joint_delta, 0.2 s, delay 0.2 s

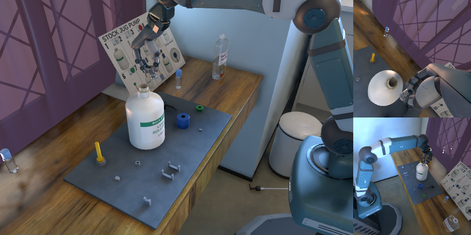R joints 2 21 75 61 0, 634 -2 272, -25 1 -97, 97 -3 -25, 14, tips 15 32 124, 24 60 125, 6 61 125. Torso joints 466. Base. Camera 251 712 721, 30 -72 -63, -92 -38 0

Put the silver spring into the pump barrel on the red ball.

R455522460522505487t501509497i499494498m500496499 B500500500
